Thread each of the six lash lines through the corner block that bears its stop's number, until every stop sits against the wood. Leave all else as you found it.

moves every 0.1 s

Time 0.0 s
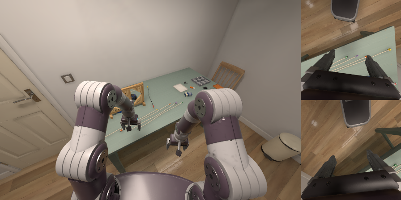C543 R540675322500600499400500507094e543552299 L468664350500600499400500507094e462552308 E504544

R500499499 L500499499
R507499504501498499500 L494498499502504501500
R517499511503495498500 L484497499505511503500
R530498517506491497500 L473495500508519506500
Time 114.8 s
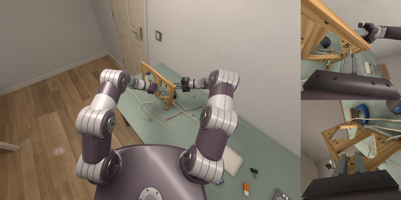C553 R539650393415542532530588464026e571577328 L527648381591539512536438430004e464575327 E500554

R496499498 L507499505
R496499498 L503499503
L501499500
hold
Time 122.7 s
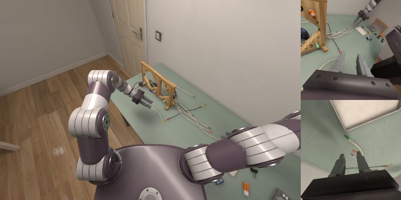C553 R626684310479589540414502449036e611571279 L501655353582548469479474406036e453574327 E500554

R493451532511489505500
R490454542513486506500
R487456543513487506500
R485456538512489505500
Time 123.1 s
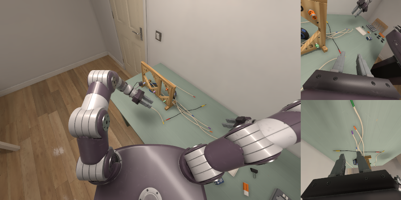C553 R622666327465580548424505436036e606564283 L501655352582548469479474406036e453575327 E500554

R486463529510491505500
R489473520507493504500
R493486510504496503500
R497494503
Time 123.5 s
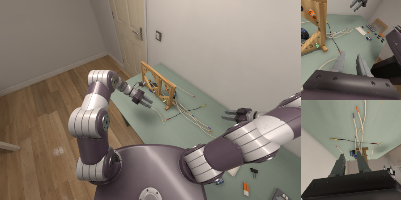C553 R619657334458575551429507430036e603561286 L501655352582548469479474406036e453574327 E500554

hold
R499499499501500500500
hold
hold
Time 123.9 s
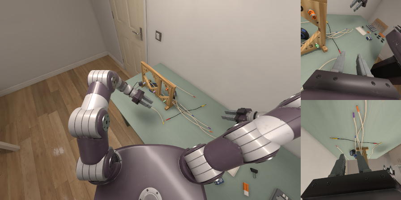C553 R619657334457574552429508430036e603561286 L501655352582548469479474406036e453574327 E500554

B501500500
B506504500
B517511500
B530519499
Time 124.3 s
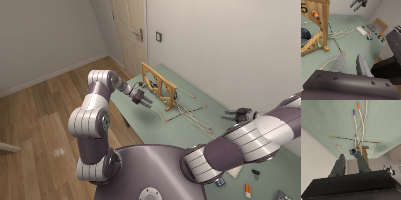C553 R618657335457574552429508430036e602561287 L501655353582549469479475406036e452575327 E500554

B540526499
B547531499
B551533499
B551533499
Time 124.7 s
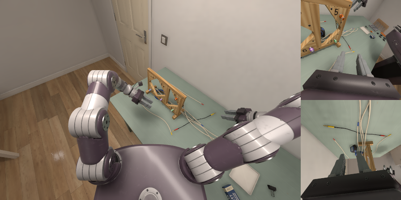C553 R619657334457574552429508430036e605561283 L501656352582548469479474406036e455575324 E500554

B548531499
B542527500
B532521500
B521513500
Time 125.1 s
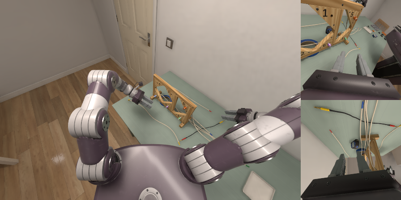C554 R619657333457574552429508430036e605561283 L502656351582548468479474406036e454574323 E500554

hold
hold
hold
hold
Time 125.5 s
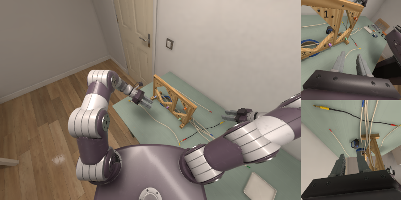C553 R619657334457574552429508430036e602561287 L501655352582548469479474406036e452574327 E500554

hold
hold
hold
hold
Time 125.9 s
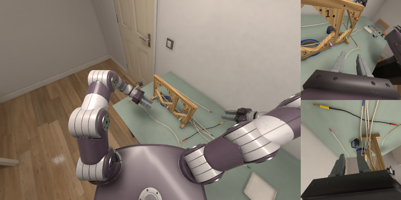C553 R619657334457574552429508430036e603561286 L501655352582548469479474406036e453574326 E500554

hold
hold
L500501498500501500516
L509507489502505500500
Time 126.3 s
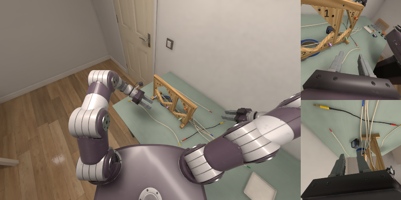C553 R619657334457574552429508430036e603561286 L502656352581548468478474406052e453575327 E500554

L520515477504510501500
L531523465506515502500
L538529456508519503500
L541531451510522503500
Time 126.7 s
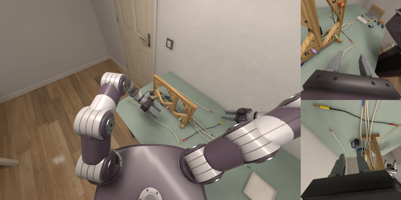C553 R619657334457574552429508430036e603561286 L516667337570554454457482412052e464577326 E500554

L541532449510522503500
L537534449509517502500
L535534450509514501500
L538526458511519502500
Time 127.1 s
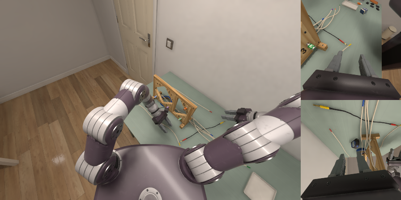C553 R619657334457574552429508430036e603561286 L532681316555563446435491424052e481583320 E500554

L543518469514525504500
L542523482514525504500
L535532491512520503500
L519534497508512501500
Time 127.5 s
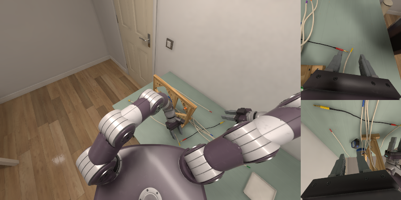C553 R619657335457574552429508430036e602561286 L547690310534574443415498447052e499591314 E500554

L506528499504505500500
L500516499
L499505499
hold
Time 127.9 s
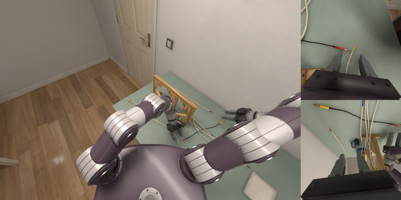C553 R619657334457574552429508430036e602560286 L549698309532576444413500451052e502597314 E500554

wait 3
L499499500
L499499500
L499499500
hold
hold
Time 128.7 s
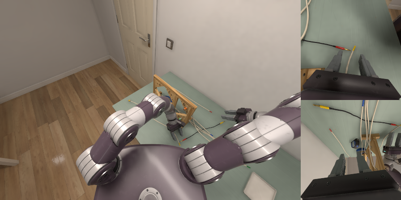C553 R619657334457574552429508430036e602561286 L549698310532576444413500450052e502597314 E500554

L499500499500500500472
L499502500
L500504500
L500505500
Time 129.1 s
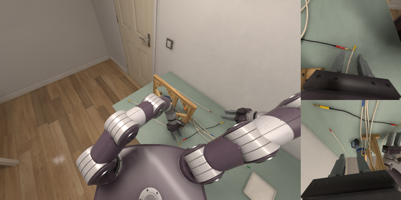C553 R619657334457574552429508430036e602561286 L549699310532576444413500450040e502598314 E500554

L500505500
L499504501
L499504501
L499504500501500500500
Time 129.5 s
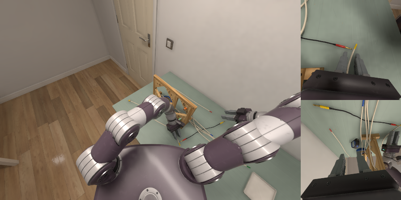C553 R619657334457574552429508430036e602561286 L549702311532576444413499450024e502601315 E500554

L499503499
L499502499
L499502499
L500502499
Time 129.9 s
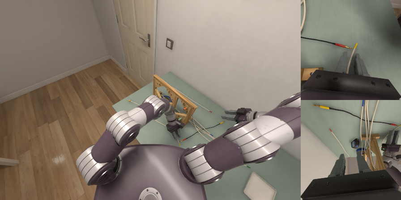C553 R619657334457574552429508430036e602561286 L549703311532577444413500450024e502602315 E500554

L500502499
L499501499
L499501499
L499501499
L499499499
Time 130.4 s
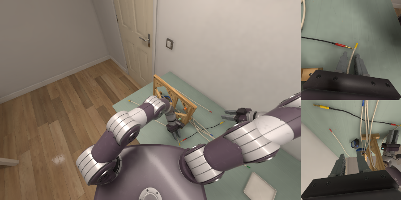C553 R619657335457574552429508430036e602561286 L549704311532577444413500450024e503603315 E500554

hold
hold
hold
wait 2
L499499500500500500476
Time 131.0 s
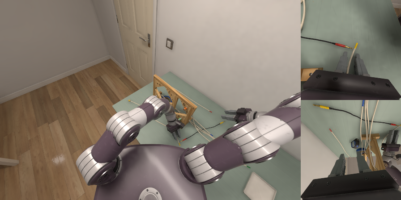C553 R619657334457574552429508430036e602561286 L549704311532577444413500450024e503602315 E500554

hold
hold
hold
hold
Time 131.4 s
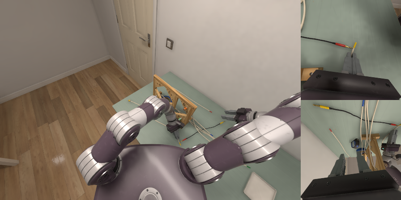C553 R619657334457574552429508430036e602561286 L549704311532577444413500450004e503603315 E500554

hold
hold
L500491500
L499482501499499499500
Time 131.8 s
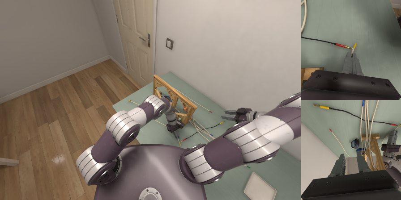C553 R619657334457574552429508430036e602561286 L549701311532577444413500450004e502602314 E500554

L496472501498498499500
L491464501495495498500
L484454502492490496500
L476447504488486494500
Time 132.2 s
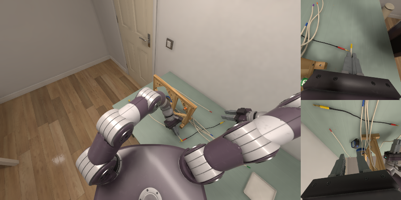C553 R618657334457574552429508430036e602561286 L544685312542571443420500441004e497589315 E500554

L471443508486481491500
L470440513485479489500
L472437519487480489500
L475437522490484489500
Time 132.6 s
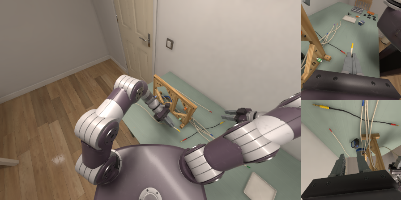C553 R619657334457574552429508430036e603561286 L533660319567553448440498420004e480573316 E500554

L478436523492490491500
L479436523494495494500
L479436522496498497500
R498499500 L479436521498499498500
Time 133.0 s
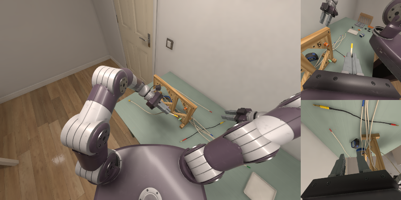C553 R619657334457574552429508430036e603561286 L525634329575544451447496415004e468560312 E500554

R491498507502496500500 L478435520498498500500
R483496515504491499500 L478435520497496500500
R474495524506487499500 L479435521496493499500
R468494530508485499500 L479435521496491497500
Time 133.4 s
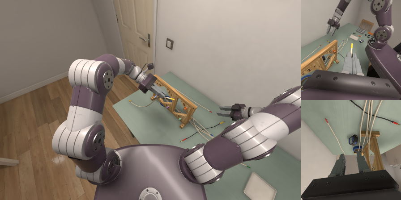C553 R611656342451571550440513421036e601561290 L516607338579542456454493411004e460550306 E500554

R464494533509483499500 L479434520496489494500
R464494533509483499500 L479433519496488492500
R464493533510483498500 L476434519497488491500
R464493532511483498500 L473435520497488491500
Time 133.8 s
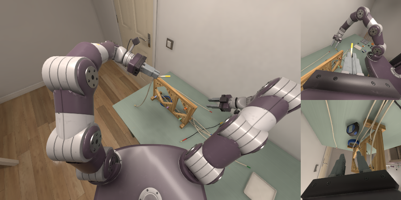C553 R596654357440566545461525411036e596563300 L507580347590532469469493405004e453543300 E500554

R464493532511484498500 L467440522496487492500
R463493532511484498500 L461448525496486494500
R463493532511484497500 L454468531495484499500
R463493531511484497500 L451491536492483503500
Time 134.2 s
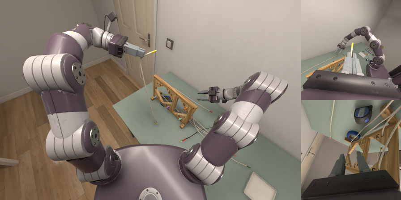C553 R582651370433563539484540410036e590565310 L490563359596526487490487401004e447541299 E500554

R462493530511485498500 L457521535490484505500
R461493529511486498500 L469546531489487505500
R461494528511486498500 L482561524488490505500
R461494528511486498500 L492567518488491505500
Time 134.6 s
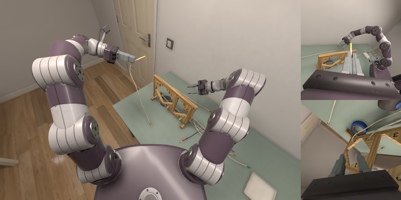C553 R568650381427560534503551414036e583568318 L480579370595531497506473404004e441547306 E500554

R462494528512487497500 L502568515488492504500
R462493528513487497500 L509567513487492503500
R462492528513486496500 L514567512486491502500
R462491529514486496500 L517567511486490502500
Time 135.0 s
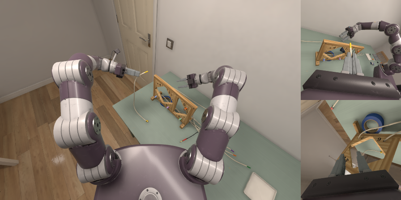C553 R550647395424558527525566429036e574573326 L484611377594535502519453414004e441556315 E500554

R462492528515486496500 L518566509486488502500
R461494525515487496500 L519565508487487503500
R460498519512490497500 L521561510489489503500
R462503512509493498500 L522554512492491502500
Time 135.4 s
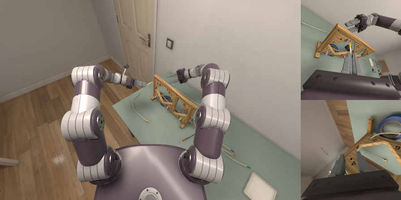C553 R533646405422558524539575447036e566578332 L492638381592539510533440427004e444567323 E500554

R470507506505496499500 L520540512495494502500
R480507502502498499500 L516526510
R490503499 L509512505
hold
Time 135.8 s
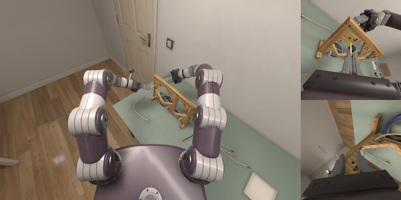C553 R526649406422558524542576451036e561580333 L498648384591540512537438430004e448576327 E500554

hold
R500499499 L500498499
hold
hold
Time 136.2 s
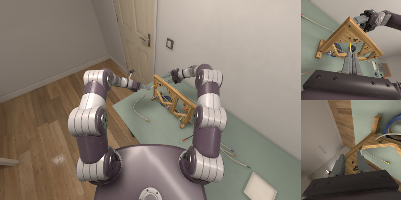C553 R526649406422558524542576451036e561580333 L498647384591540512537438430004e448576328 E500554

L501499499
hold
hold
hold
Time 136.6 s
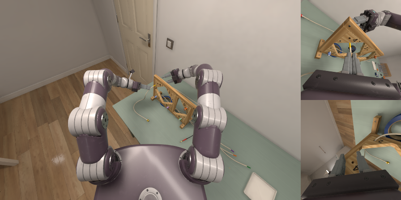C553 R526649406422558524542576451036e561580333 L498647384591540512537438430004e448576328 E500554

hold
hold
hold
hold
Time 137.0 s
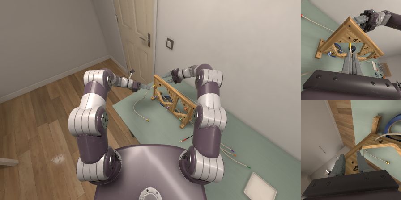C553 R526649406422558524542576451036e561580333 L498647384591540512537438430004e448576328 E500554

hold
hold
hold
hold
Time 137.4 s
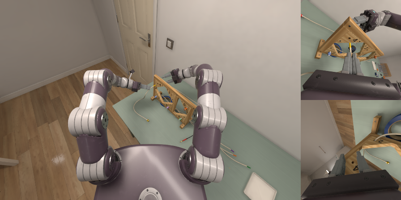C553 R526649406422558524542576451036e561580333 L498647384591540512537438430004e448576328 E500554

hold
R498500498501500500490 L503500501501500499500
R497500498 L506501504
R496500498 L507500505501500499500
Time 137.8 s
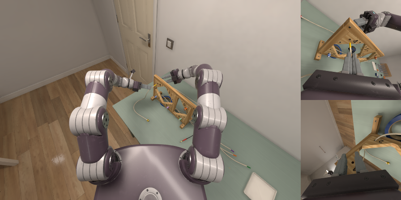C553 R525649406422558524542577451026e560579333 L500648386591539512536439430004e449577328 E500554

R496500498 L507500505501500499500
R496501498 L506500503
R496501498 L505499503
R496501497 L504498503
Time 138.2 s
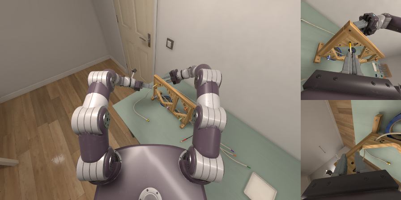C553 R524650405422558524542577452026e559579333 L502648388591539512535439429004e450578329 E500554

R495500497 L504499503
R495500498500501500500 L505499503
R496501498 L507499505
R496501497 L510499507
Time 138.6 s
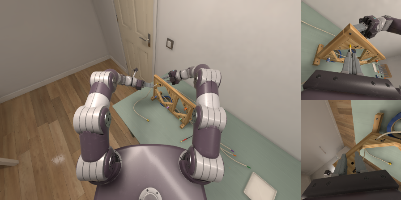C553 R522650405422558525541577451026e558579333 L505648390591538512535439429004e452580330 E500554

R495500497 L512499509
R495500498 L512499509
R496501498 L510499507
R497501498 L507499504
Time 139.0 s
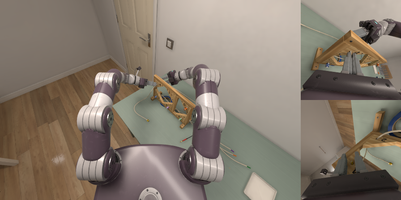C553 R520651404422558525541577451026e557578333 L510648394591539512535439429004e454582332 E500554

R498500498 L504499503
hold
hold
hold
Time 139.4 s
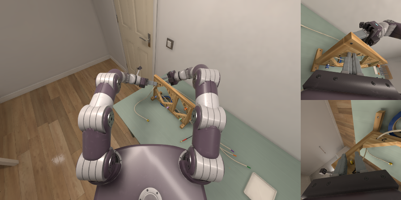C553 R520651404422558525541577451026e557578333 L510648395591539513536439429004e455583332 E500554

hold
hold
L499498498
hold
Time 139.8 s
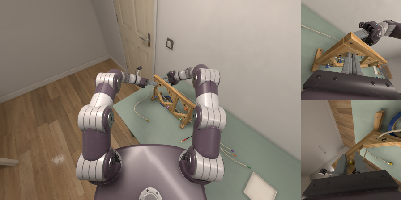C553 R520651404422558525541577451026e557578333 L510648395591539513536439429004e455583332 E500554

hold
R500499498
hold
hold
